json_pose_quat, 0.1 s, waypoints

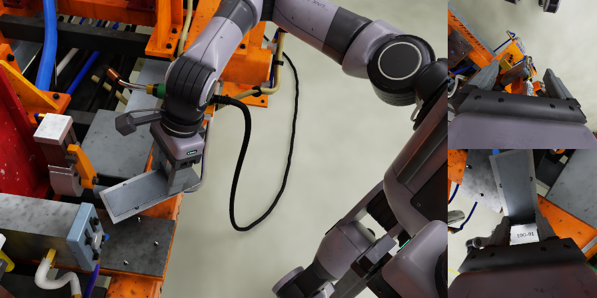R 380 -422 77, 23 -1 -97, -11 -99 -1, 52. L 403 -30 318, 0 0 -100, 0 100 0, 94. Camera 574 -83 641, -44 -45 -78, -78 62 9
{"right": {"position": [0.380, -0.422, 0.077], "rotation": [0.000, -0.992, 0.055, -0.115], "gripper": 0.052}, "left": {"position": [0.403, -0.030, 0.318], "rotation": [0.000, 0.000, 1.000, 0.000], "gripper": 0.094}}

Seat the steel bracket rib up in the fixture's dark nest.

{"right": {"position": [0.471, -0.378, 0.073], "rotation": [-0.032, -0.943, 0.312, -0.113], "gripper": 0.042}, "left": {"position": [0.402, -0.030, 0.318]}}
